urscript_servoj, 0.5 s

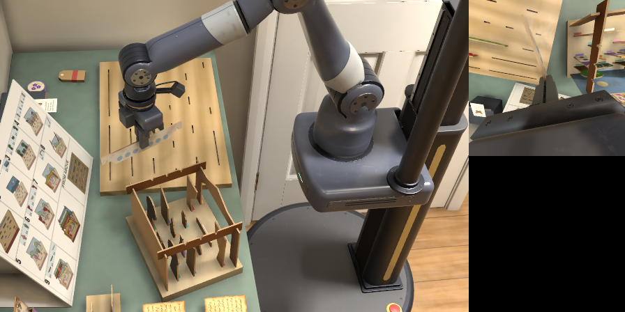R joints -7 38 75 0 67 -21, 554 61 179, 0 -1 -100, -47 88 0, 2. Torso joints 498. Base. Camera 561 1105 1283, -14 -66 -74, -99 14 6
servoj([-0.1248, 0.6581, 1.3095, -0.0062, 1.1753, -0.3660])
rq_move(251)
set_torso([0.498])
set_base([0.000, 0.000, 0.0000])

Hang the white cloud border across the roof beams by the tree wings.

servoj([-0.2603, 0.6143, 1.2786, -0.0032, 1.2461, 0.4633])
rq_move(255)
set_base([0.000, 0.000, -0.0002])
